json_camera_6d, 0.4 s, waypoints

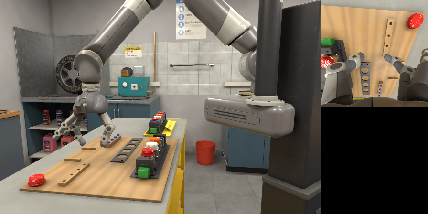R -242 120 790, -2 99 16, -99 -5 16, 56, tips 0 -41 175, 30 124 157, 0 38 178, -30 124 157. Base. Camera 369, -1 -99 -15
{"arm": {"position": [-0.242, 0.120, 0.790], "rotation": [-0.163, 0.154, -0.975, -0.986, -0.046, 0.157], "gripper": 0.056, "thumb": [0.000, -0.041, 0.175], "index": [0.030, 0.124, 0.157], "middle": [0.000, 0.038, 0.178], "ring": [-0.030, 0.124, 0.157]}, "base": [0.000, 0.000, 0.000]}

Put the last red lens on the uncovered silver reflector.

{"arm": {"position": [-0.386, 0.179, 0.731], "rotation": [-0.162, 0.151, -0.975, -0.986, -0.054, 0.156], "gripper": 0.055, "thumb": [0.000, -0.041, 0.175], "index": [0.030, 0.124, 0.157], "middle": [0.000, 0.038, 0.178], "ring": [-0.030, 0.124, 0.157]}, "base": [0.000, 0.000, 0.000]}
